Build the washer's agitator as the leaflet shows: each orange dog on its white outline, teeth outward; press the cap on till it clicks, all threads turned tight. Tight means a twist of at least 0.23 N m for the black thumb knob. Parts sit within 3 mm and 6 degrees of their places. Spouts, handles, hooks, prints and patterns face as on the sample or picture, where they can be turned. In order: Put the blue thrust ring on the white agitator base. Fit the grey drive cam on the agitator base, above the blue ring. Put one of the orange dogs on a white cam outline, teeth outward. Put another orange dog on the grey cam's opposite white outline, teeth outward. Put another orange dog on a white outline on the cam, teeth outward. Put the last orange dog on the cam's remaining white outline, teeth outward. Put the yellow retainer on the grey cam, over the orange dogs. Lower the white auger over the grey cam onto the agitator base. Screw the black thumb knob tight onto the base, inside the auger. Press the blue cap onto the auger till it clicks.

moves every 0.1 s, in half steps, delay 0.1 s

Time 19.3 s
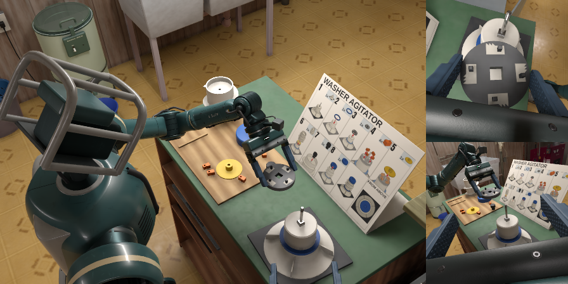C545 R531716373509507599599489492110e468759309 L531743452532572438411500454088e457742509

L544464414501532499500
L539484425500528500500
L528516444499520499500
L516536469499512499500
L506534490
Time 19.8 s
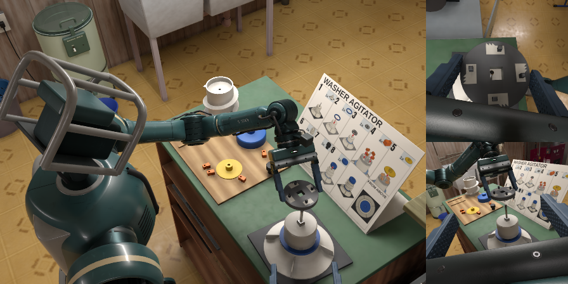C545 R531716373509507599599490492110e468759309 L541741433516572433403500477088e471735495

L501522499
L500510500
hold
hold
L499506501
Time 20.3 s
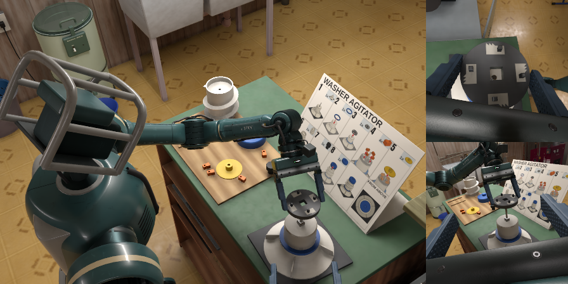C545 R531716373509507599599489492110e468759310 L541744432515572432402500478088e470737495

L500516503
L500532503
L499544501
L500552500
L500554500
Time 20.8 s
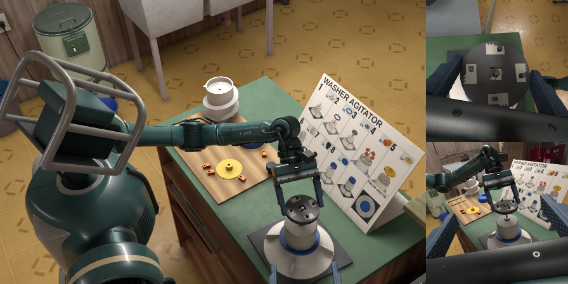C545 R531716373509507599599489492110e468759310 L541752432515572432402500478088e468740495

L500548500e488524492
L500536500
L499528499
L499524499
L500518500
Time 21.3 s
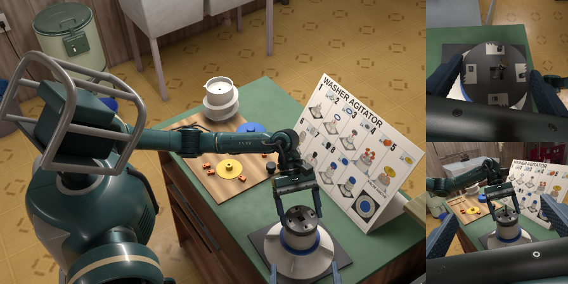C545 R531716373509507599599489492110e468759310 L541763432515572432402500478088e465745494

L500514500
L500508500
hold
hold
L500502500500500500515
hold
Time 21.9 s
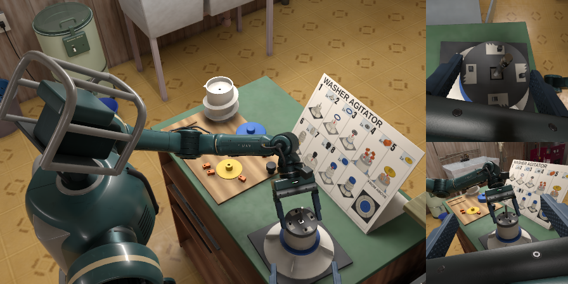C545 R531716373509507599599489492110e468759310 L541765432515572432402500478088e465746494

hold
hold
hold
hold
L499496504
L499488510
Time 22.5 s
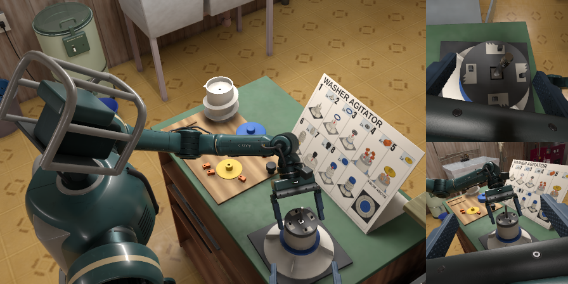C545 R531716373509507599599489492110e468759310 L541765433515572432402500478103e464746494

L497476521
L492462536
L488466553500490500500
L486484567500478500500
L485504575499468499500
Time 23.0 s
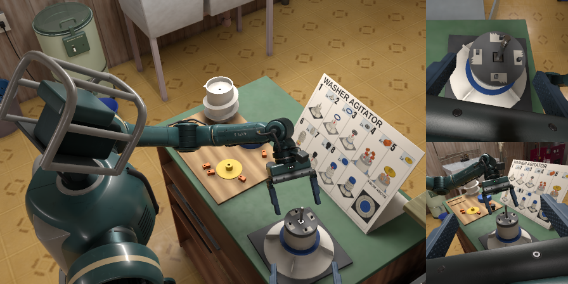C545 R531716373509507599599489492110e468759310 L539758444521572434404500470103e460745502

L485514575497466497500e438530544
L485518572497464497500
L486520570499464499500
L485518572499464499500
L485518572499464499500
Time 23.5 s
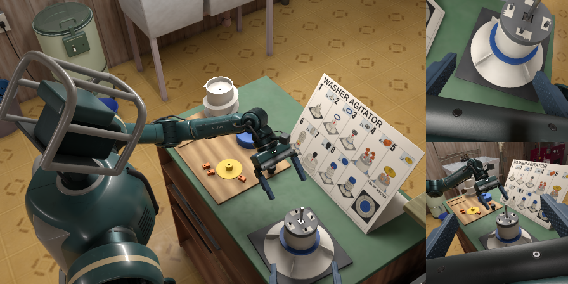C545 R531716373509507599599489492110e468759310 L535763464543570443420501441103e443751513

L485520572500464497500
L485520572498464496500
L483520573497464497500
L483520573499464499500e441510515
L483520573499464499500
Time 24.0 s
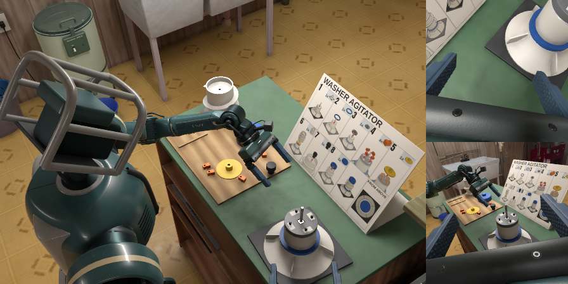C545 R531716373509507599599489492110e468759309 L530768483561568460444502417103e426754520

L483518573499464499500
L482518575500464497500
L482520575500464497500
L482520575499464499500
L481520576499464499500
